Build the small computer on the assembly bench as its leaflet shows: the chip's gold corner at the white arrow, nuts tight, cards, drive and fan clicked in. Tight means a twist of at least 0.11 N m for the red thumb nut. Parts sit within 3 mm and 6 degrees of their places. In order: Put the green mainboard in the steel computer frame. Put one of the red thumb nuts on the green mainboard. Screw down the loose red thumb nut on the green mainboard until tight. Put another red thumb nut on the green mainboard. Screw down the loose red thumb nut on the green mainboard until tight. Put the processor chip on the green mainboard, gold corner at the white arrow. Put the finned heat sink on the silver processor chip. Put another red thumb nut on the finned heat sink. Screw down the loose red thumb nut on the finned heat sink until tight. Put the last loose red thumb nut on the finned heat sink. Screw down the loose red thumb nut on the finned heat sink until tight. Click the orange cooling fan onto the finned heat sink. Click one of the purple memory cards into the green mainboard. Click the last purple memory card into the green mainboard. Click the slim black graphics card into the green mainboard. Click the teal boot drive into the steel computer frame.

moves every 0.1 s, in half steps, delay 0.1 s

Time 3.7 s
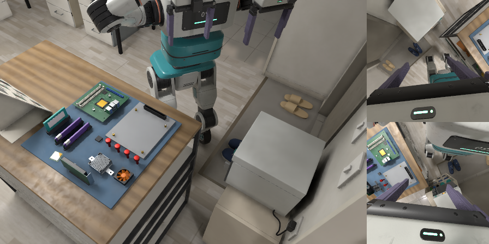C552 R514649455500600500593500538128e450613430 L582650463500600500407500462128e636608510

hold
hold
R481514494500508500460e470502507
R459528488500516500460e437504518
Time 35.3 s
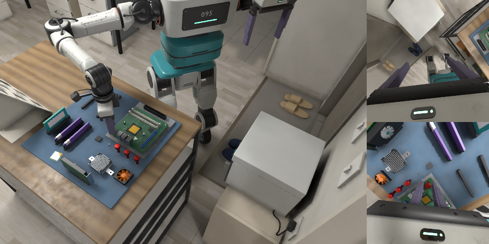C552 R444714402501600500477500597027e398651461 L582650463500600500407500463128e636608510

R500500500498384501500
R500500500498384501500
R500500500500384500500
R500500500500384500500
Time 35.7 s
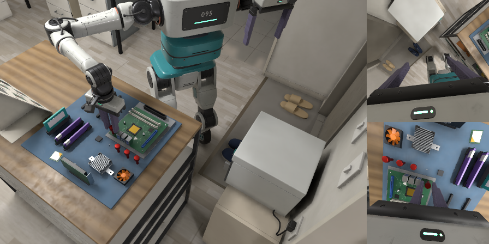C552 R444714402500600500406501533027e398651461 L582650463500600500407500462128e636608510

R500500500500384500500
R500500500498384501500
R500500500498384501500
R500500500500382500500
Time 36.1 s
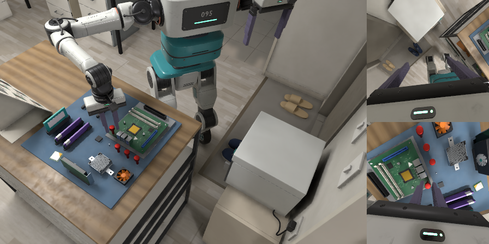C552 R444714402500600500414500448027e398651461 L582650463500600500407500462128e636608510

R500500500500382500500
R500500500500384500500
R500500500498384501500
R500500500498384501500
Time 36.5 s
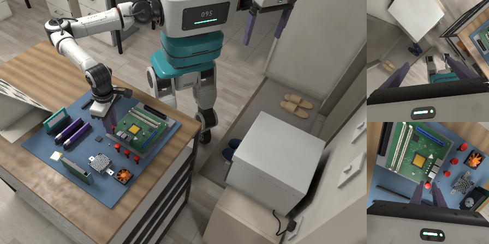C552 R444714402501600500486500401027e398651461 L582650463500600500407500462128e636608510

R500500500500384500500
R500500500500384500500
R500500500500384500500
R500500500498384501500
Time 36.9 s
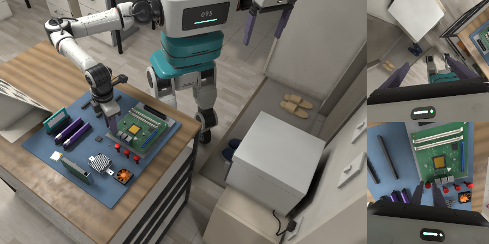C552 R444714402501600500568499427027e398651461 L582650463500600500407500463128e636608510

R500500500498384501500
R500500500499384503500
R500500500501384502500
R500500500500390500473
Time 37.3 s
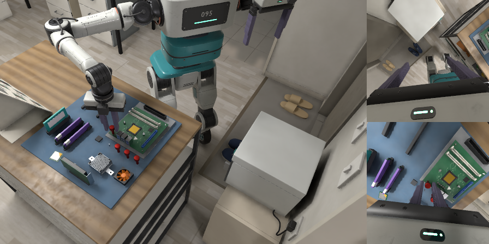C552 R444714402500600499600500506027e398651461 L582650463500600500407500462128e636608510

R500500500500432500500
hold
R500500500
R500500500500500500500
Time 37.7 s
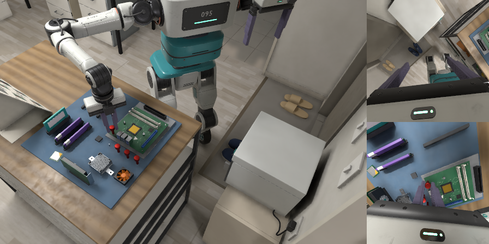C552 R444714402500600500589500546018e398652461 L582650463500600500407500463128e636608510

hold
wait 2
R500500500500548500500
R500500500500598500500
R500500500500616500500
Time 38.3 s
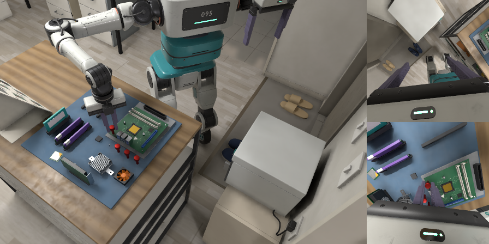C552 R444715402500600500595500532018e398651461 L582650463500600500407500463128e636608510

R500500500500616500500
R500500500500616500500
R500500500500616500500
R500500500502616499500
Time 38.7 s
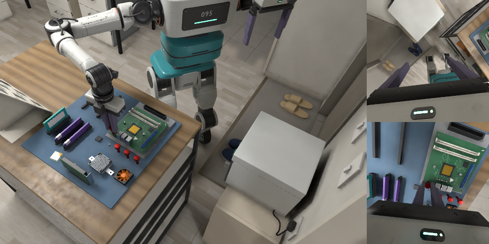C552 R444715402500600500590500457018e398651461 L582650463500600500407500462128e636608510

R500500500501616497500
R500500500499616498500
R502500499500618500500
R502500499500618500500
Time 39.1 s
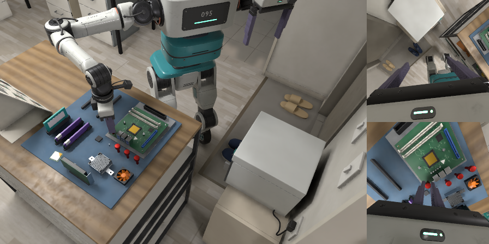C552 R444715402500600500513500401018e398651461 L582650463500600500407500462128e636608510

R502500499499616498500
R502500499499616498500
R502500499500616500500
R502500499501616497500
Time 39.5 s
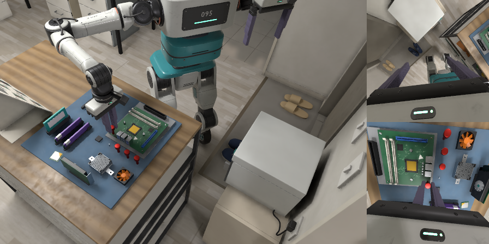C552 R444715402500600500431500427018e398651461 L582650463500600500407500463128e636608510

R502500499499616498500
R502498499500616500500
R502498499501618497500
R500498500499618498500
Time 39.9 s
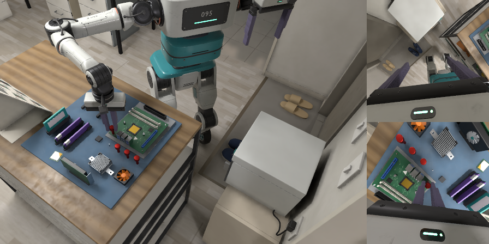C552 R444715402500600500400500507018e398652461 L582650463500600500407500463128e636608510

R499498498500616500500
R499498498500616500500
R499498498500616500500
R500498500500616500500
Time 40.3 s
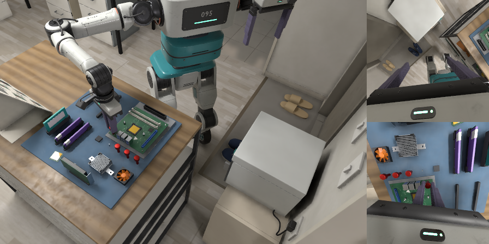C552 R444715402500600500443500582018e398652461 L582650463500600500407500462128e636608510

R500498500499618498500
R500498500499618498500
R500498500500608500515
R500500500502566499509
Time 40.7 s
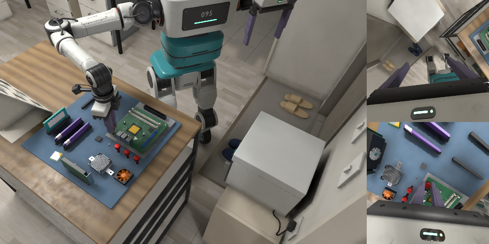C552 R444715402500600499517500599018e398651461 L582650463500600500407500462128e636608510

R500500500500524500500
R500500500500504500500
hold
hold
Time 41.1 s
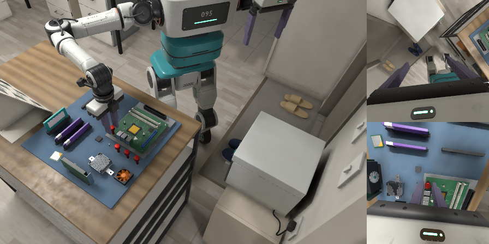C552 R444715402500600500555500583027e398652461 L582650463500600500407500463128e636608510

hold
hold
R500500500500454500500
R500500500500410500500
R500500500500394500500
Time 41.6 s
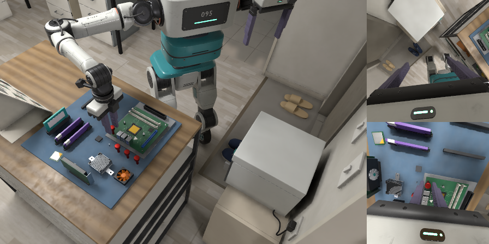C552 R444715402500600500543500590027e398652461 L582650463500600500407500463128e636608510

R500500500498392501500
R500500500498392501500
R500500500500394500500
R500500500500394500500
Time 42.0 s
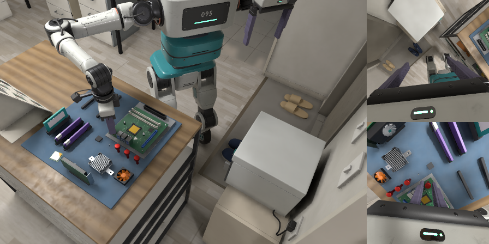C552 R444715402500600500464501593027e398652461 L582650463500600500407500462128e636608510

R500500500498394501500
R500500500498392501500
R500500500500392500500
R500500500500394500500
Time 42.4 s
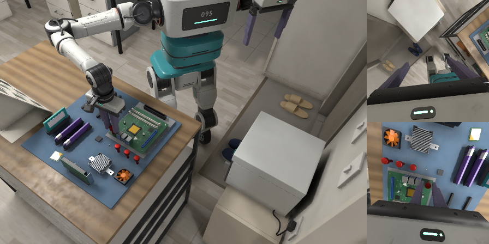C552 R444715402500600499407500537027e398652461 L582650463500600500407500462128e636608510

R500500500500394500500
R500500500498392501500
R500500500498392501500
R500500500500394500500
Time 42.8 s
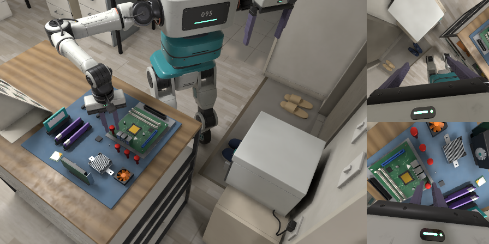C552 R445715402500600499409500458027e398652461 L582650463500600500407500462128e636608510

R500500500500394500500
R500500500500394500500
R500500500500394500500
R500500500500392500500
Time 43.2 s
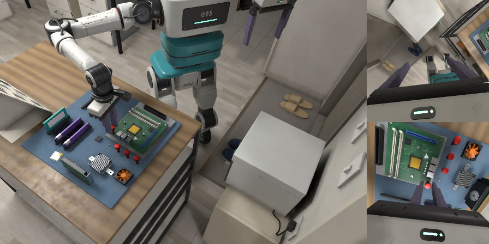C552 R444715402500600500468500405027e398652461 L582650463500600500407500463128e636608510

R500500500498400501500
R500500500498438501500
hold
hold
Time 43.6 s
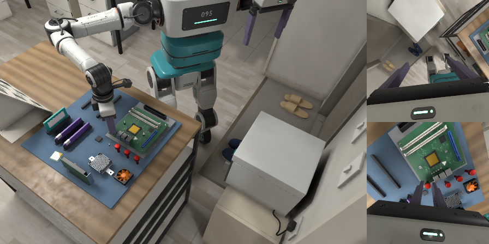C552 R444715402500600499534499406027e398651462 L582650463500600500407500463128e636608510

R500500500500500500473
hold
hold
hold
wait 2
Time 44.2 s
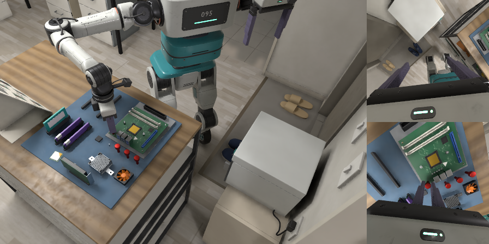C552 R444715402500600499535499406019e398651462 L582650463500600500407500463128e636608510

hold
hold
R500500500502546499500
R500500500502594499500
R500500500500610500500
